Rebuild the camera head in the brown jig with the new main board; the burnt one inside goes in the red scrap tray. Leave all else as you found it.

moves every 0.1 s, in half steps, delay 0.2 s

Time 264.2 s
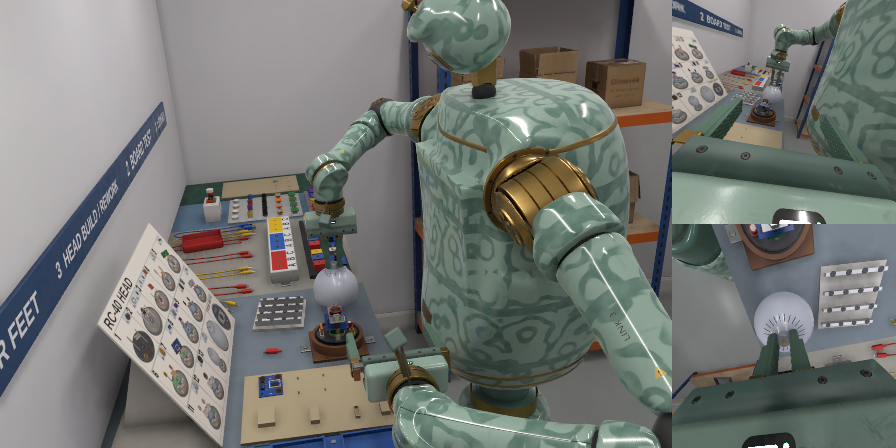C522 R488646562501600498401500487016e523579623 L512626452486500599599500514110e581608365

R492422408
R498442395
R505468389
R513510395
R518546411
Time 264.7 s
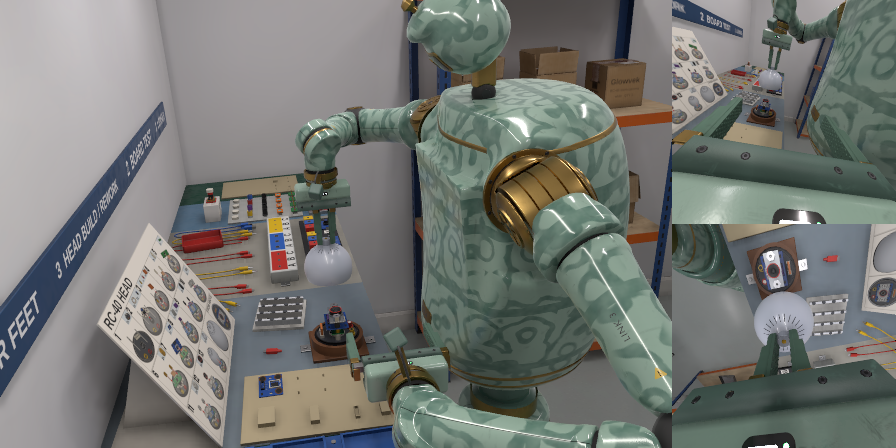C522 R486626540501600499401500487016e498583608 L512626452486500599599500514110e581608364

R513564446
R506566477
R504562495
R503556500499500502500
R500550500
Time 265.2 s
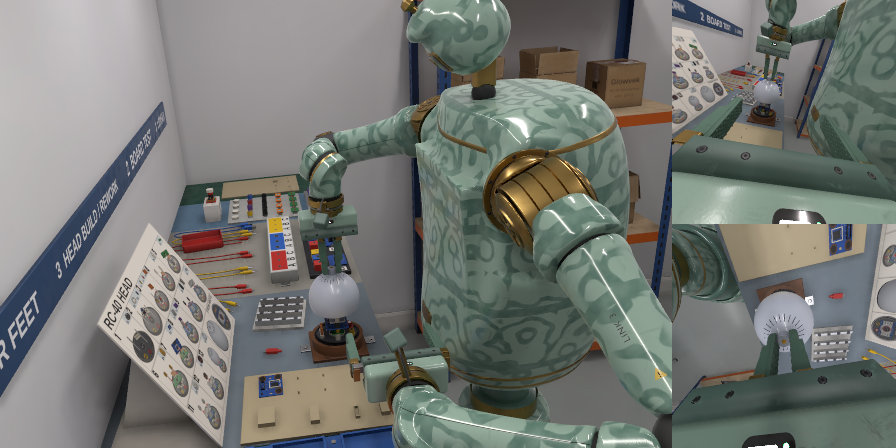C522 R489640524501600499401501487016e491594597 L512626452486500599599500514110e581608364

R500544500
R500526500
hold
hold
hold
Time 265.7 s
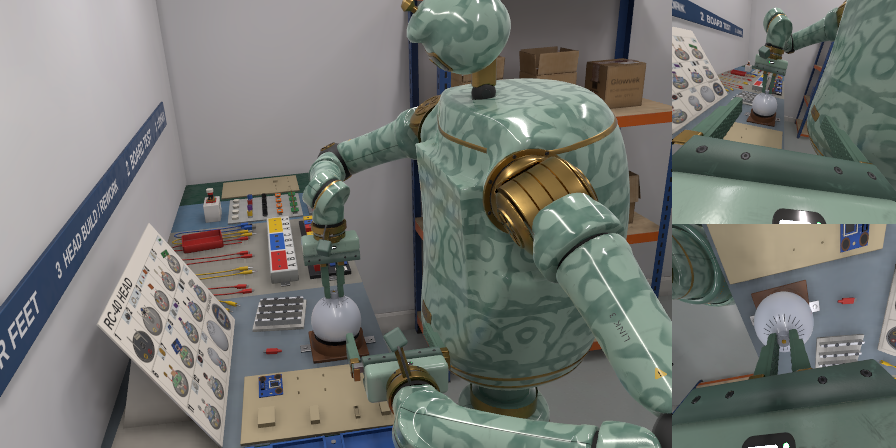C522 R489649524500600499401500487016e493599597 L512626452486500599599500514110e581608364

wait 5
R500502503
R500504503
R500506503
R500506500
R500506500
R500504500
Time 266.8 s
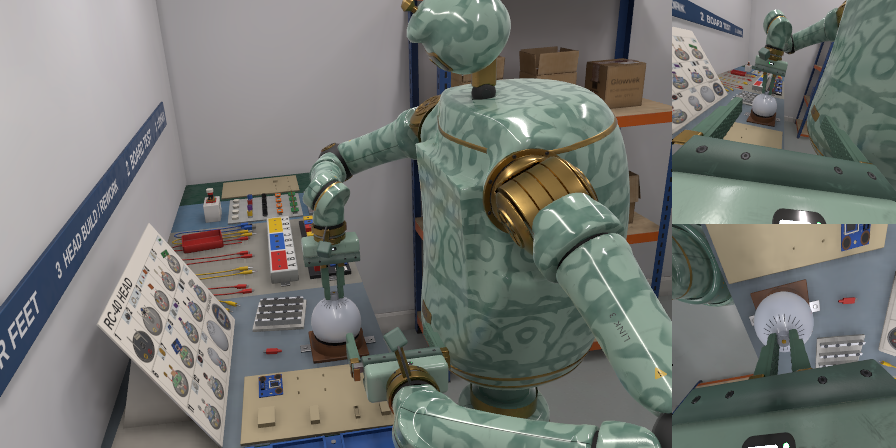C522 R489650525500600499401500487016e494599598 L512626452486500599599500514110e581608364

R500504500
hold
hold
R502506501
R502508501
R502512501
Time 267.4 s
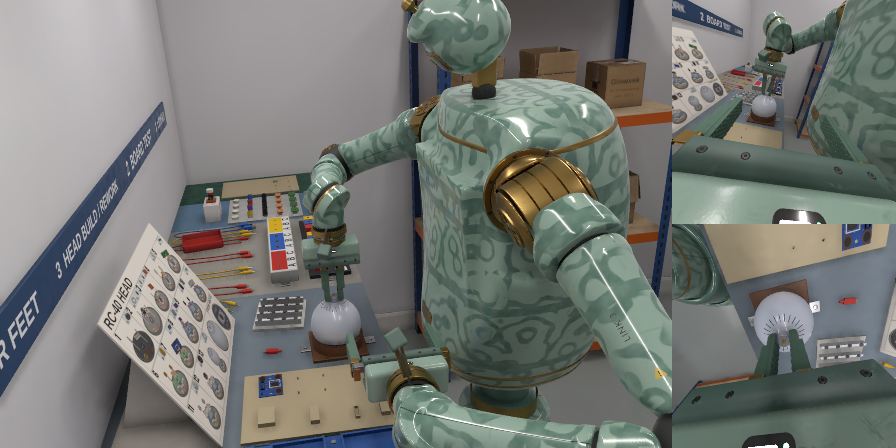C522 R489651524500600499401500487016e494599598 L512626452486500599599500514110e581608364

R500516500
R500518500
R502522501
R502524501
R502524501
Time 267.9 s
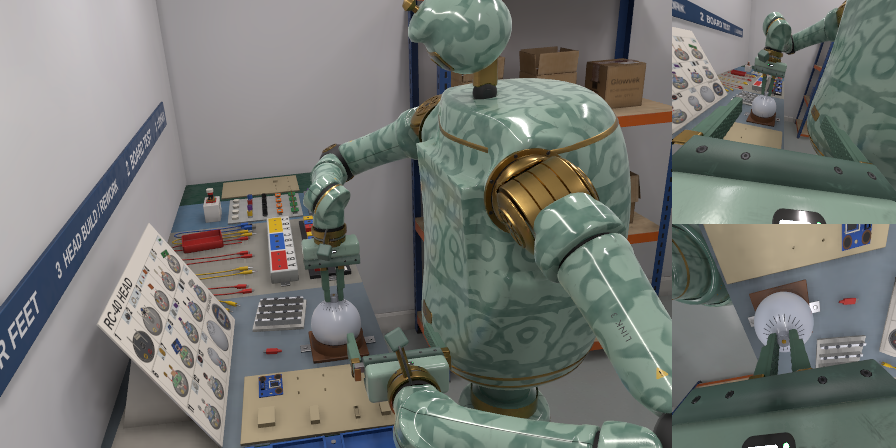C522 R489651524500600498401500487016e494600598 L512626452486500599599500514110e581608364

R500524503
hold
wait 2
R500514500
R502508501
R502502501
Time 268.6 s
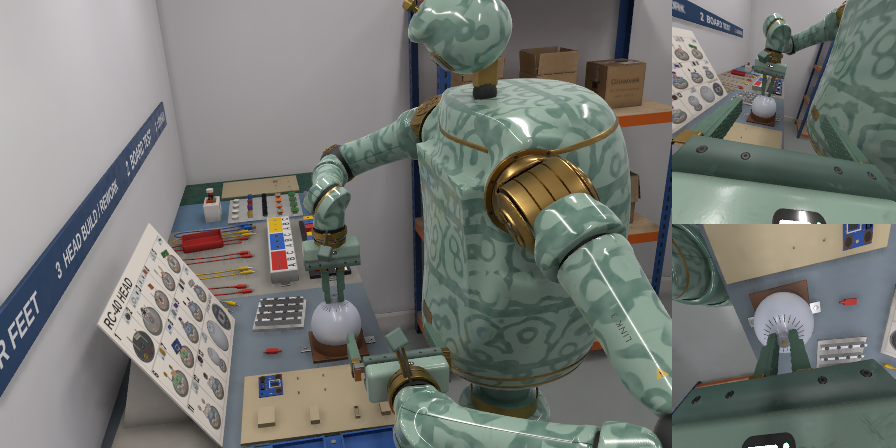C522 R489652524500600498401500487016e494600598 L512626452486500599599500514110e581608364

R500498500
R500496500
hold
hold
hold
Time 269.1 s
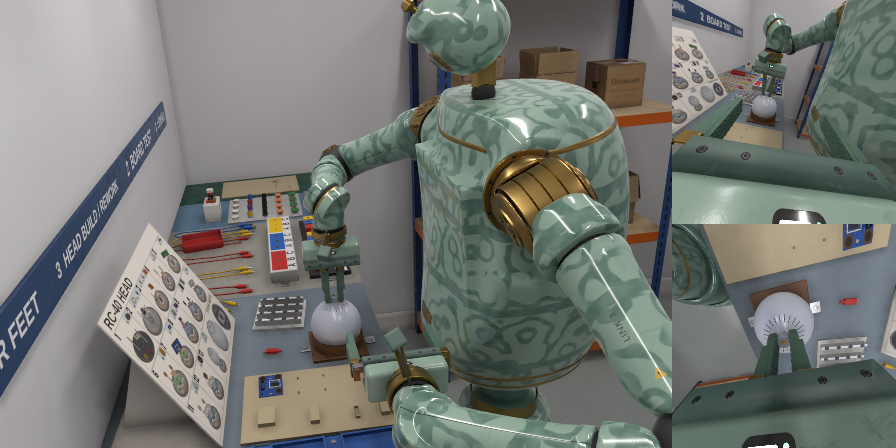C522 R489652524500600499401500487016e494600598 L512626452486500599599500514110e581608364

hold
hold
R502500501500500500518
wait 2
R500500500
R500498500
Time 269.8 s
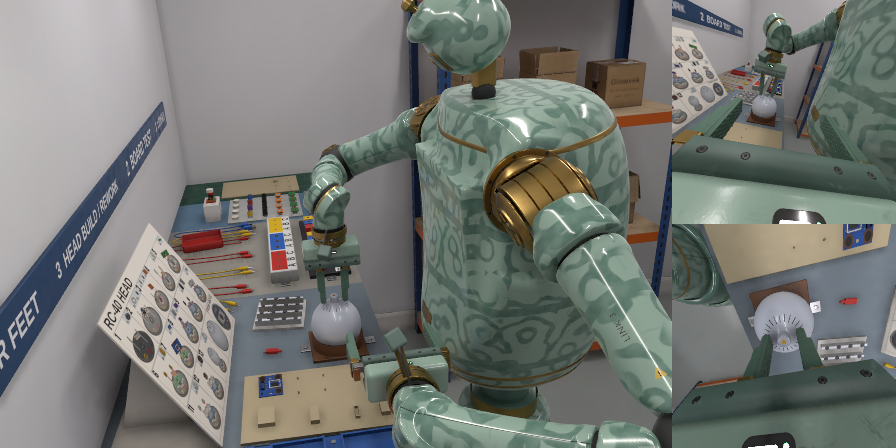C522 R489651524500600499401500487034e494600598 L512626452486500599599500514110e581608364

R500488500
R497474497500500500522
R478466480
R456468456
R430490433
R416516419e447492419
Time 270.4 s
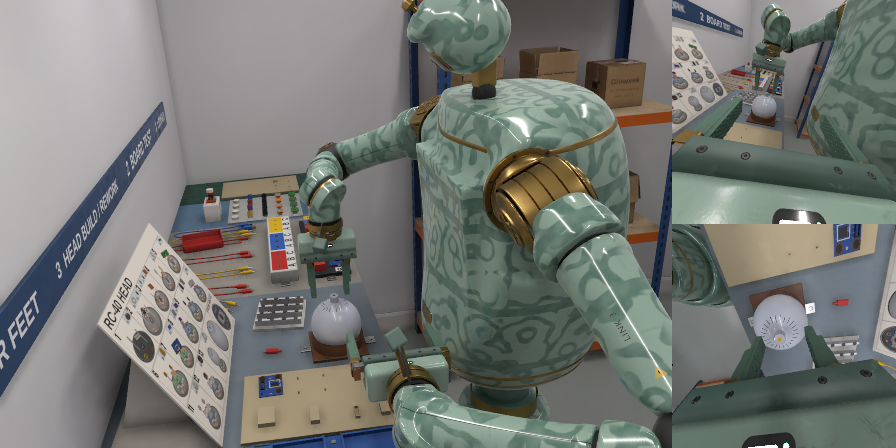C522 R485646520500600499401500487056e489597593 L512626452486500599599500514110e581608364

R413540414e452498413
R415556418e465510413
R422574424e476518416
R432584435e487524420
R453584457
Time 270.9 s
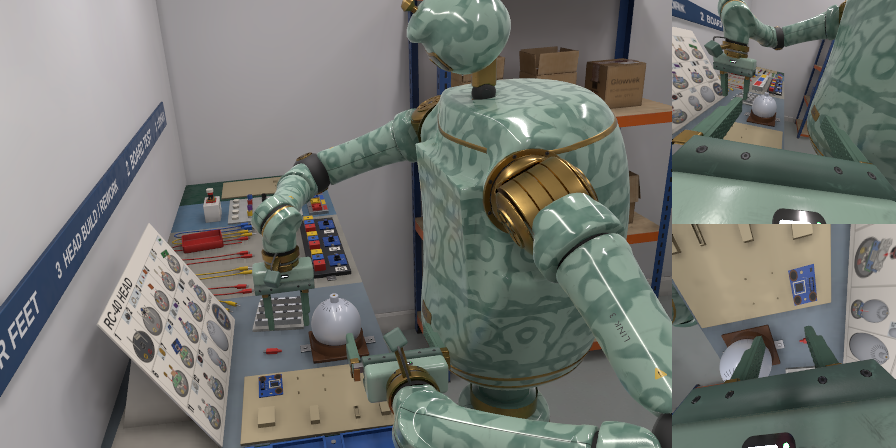C522 R463656499501600499401501487056e479599571 L512626452486500599599500514110e581608364

R475576477
R491548492e503514484
R497520497e497496495
R500504500
R502502501500500500500
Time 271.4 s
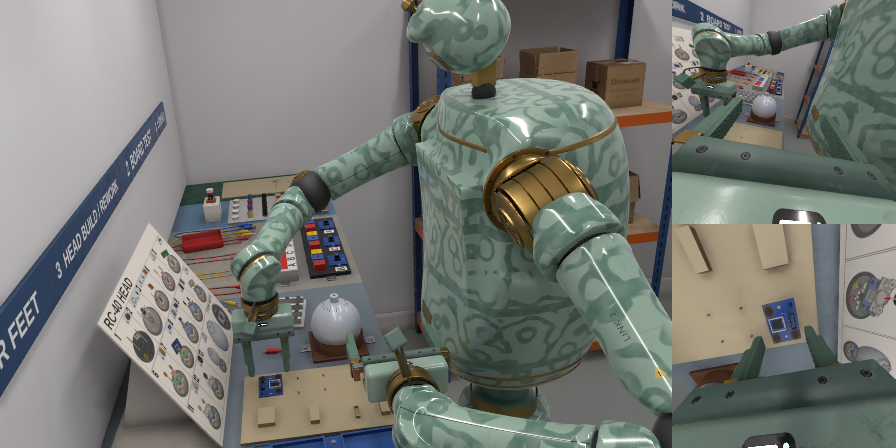C522 R456671493500600499401500487056e478603562 L512626452486500599599500514110e581608364

hold
hold
R501518498
R503534500
R502532501
R499516502
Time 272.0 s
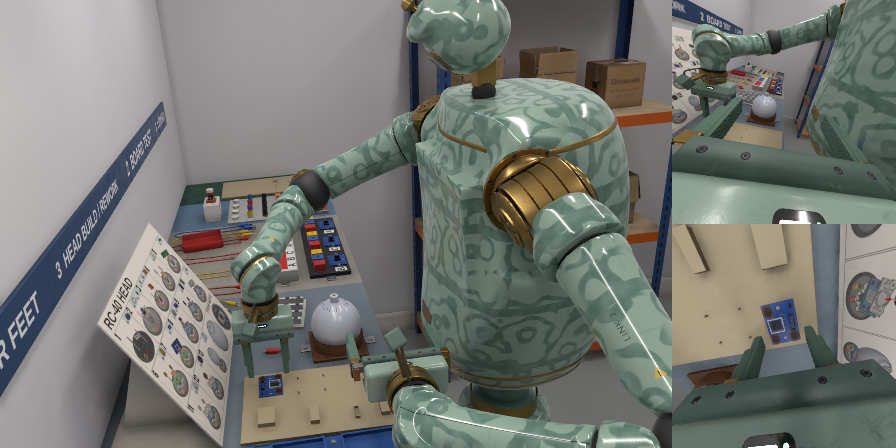C522 R457675493501600499401501487056e479605561 L512626452486500599599500514110e581608364

R500506500
R502502501500500500482
hold
hold
hold
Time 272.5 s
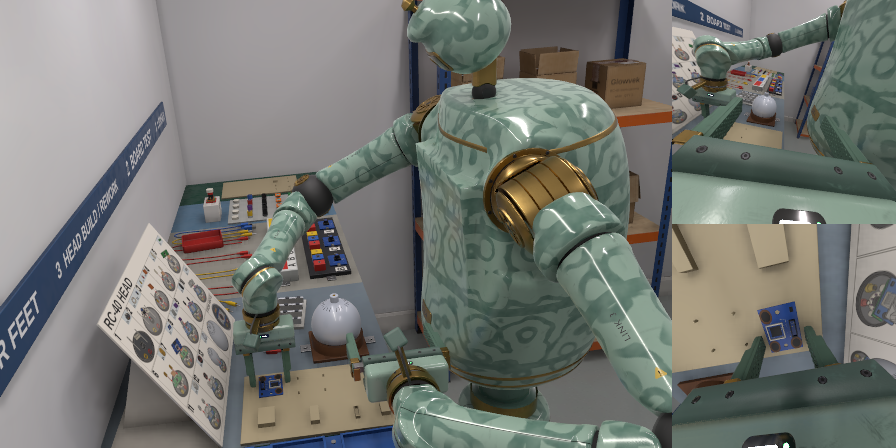C522 R457677493501600499401500486045e480606561 L512626452486500599599500514110e581608364

R502500501
R502492501
R500476503
R497450513
R493430531
R486424561500498500500
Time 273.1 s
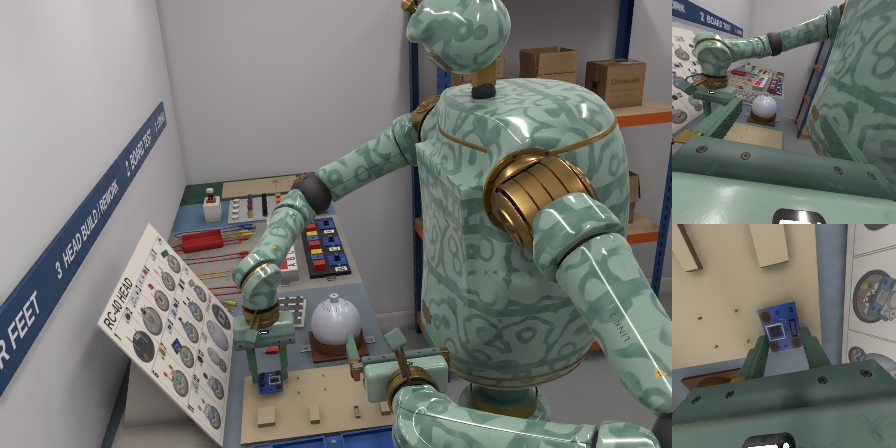C522 R457672494500600499401500487045e479603563 L512626452486500599599500514110e581608364

R481426587500496500500 L500496500
R478434603501496498500 L494480501e500502500
R477442610503496500500 L489458501e499504502
R475450614503496500500 L481432498e496510505
R474454615501496498500 L477418497e492514507
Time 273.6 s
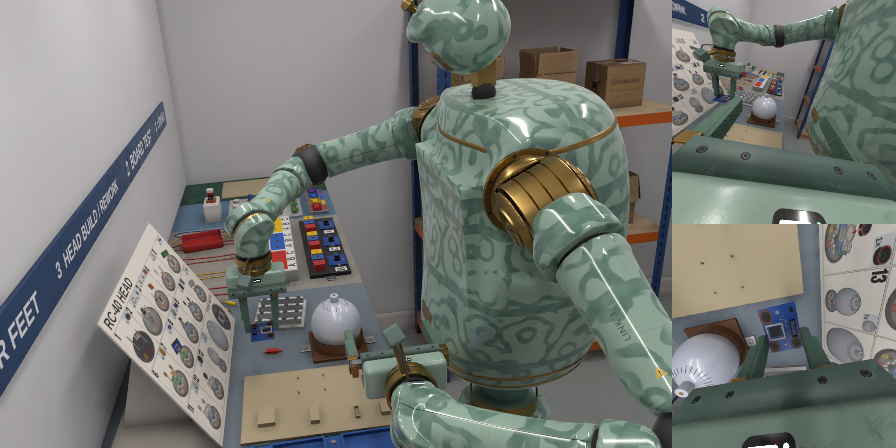C522 R451653518500600499401500483045e480591583 L510620452486500599599500514110e581608364

R474458618500496500500 L478426498e486508501
R474462618502496501500 L486446499
R474466618502496501500 L493470499
R474468618501496498500
R474470618501496498500
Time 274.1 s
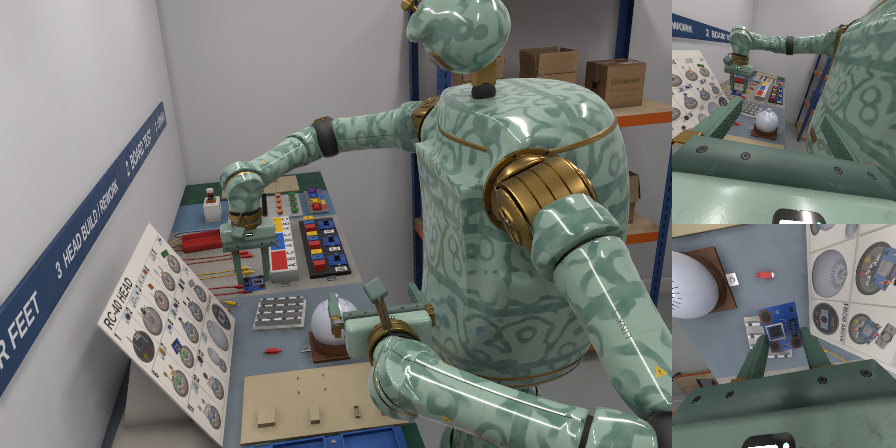C522 R444643549500600499402500480045e491581602 L506606451487500599599500513110e578609364

R475472616503496500500
R478476603502496501500
R482482583
R489490548
hold
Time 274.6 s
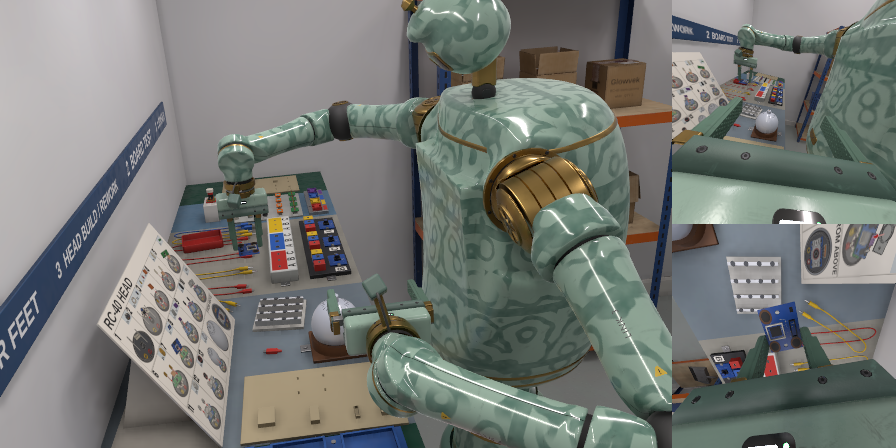C522 R438637573500600499403500477045e500576611 L506606451486500599599500514110e578609364

hold
hold
R500498500500498500500
hold
B500497500
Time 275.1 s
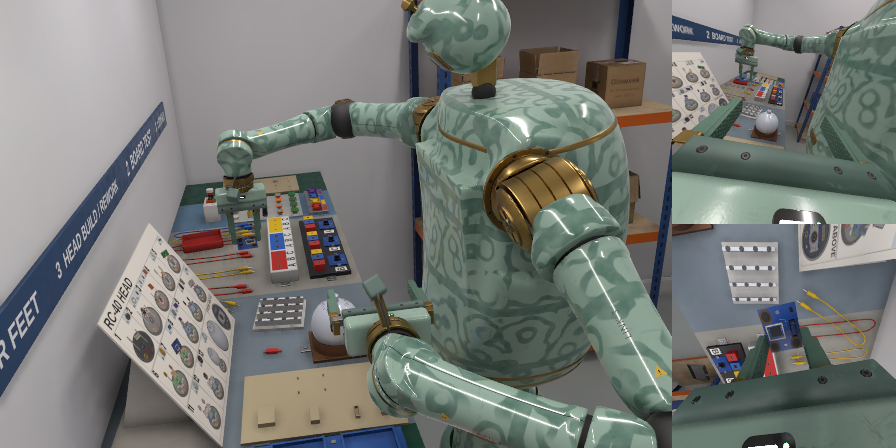C522 R438637575500600500403500476045e501576612 L506606451486500599599500514110e578609364

B500491500
B500484501
B500477501
B500471501
R502500501 B501466501
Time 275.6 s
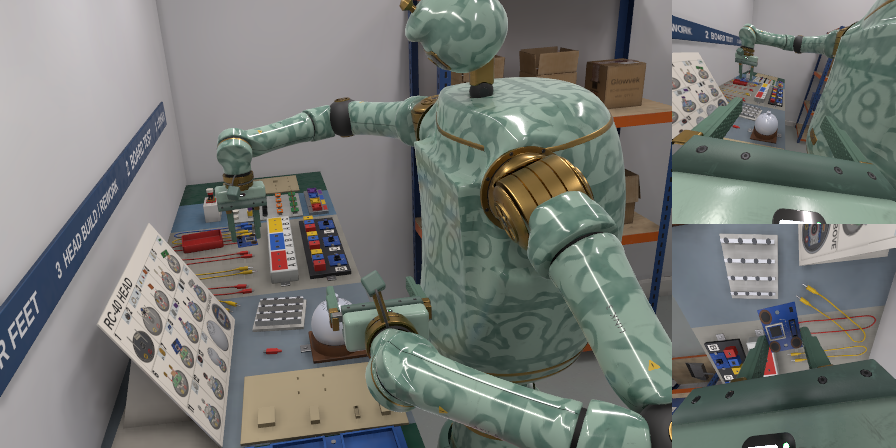C522 R437637581500600500403500476045e500576617 L505606456486500599599500514110e578609370

B501461502
B501455502
B500451502
B500447502
B501444503
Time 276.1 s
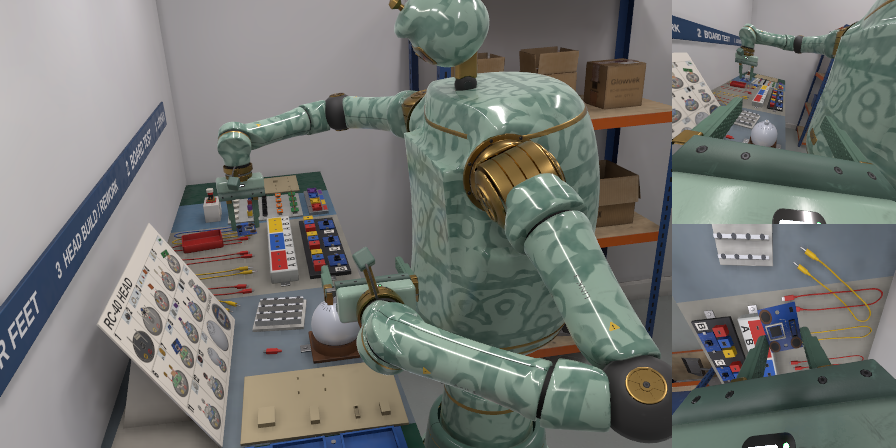C522 R434637601500600500403500475045e496576638 L503606477486500599599500514110e576609391

B501442503
B501441503
B500440502
B501440502
B501441503
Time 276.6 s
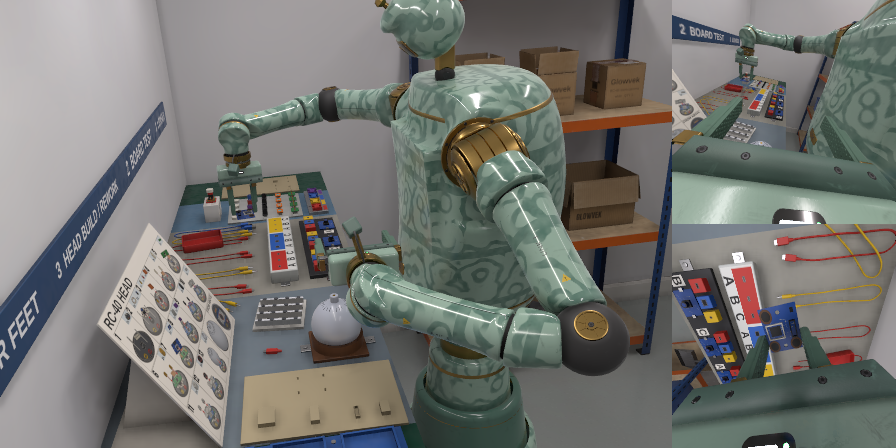C522 R428637633500600500403500474045e491576667 L499606510485500599599500515110e573609421

B501442503
B500444503
B500448502
B500452502
B501456502
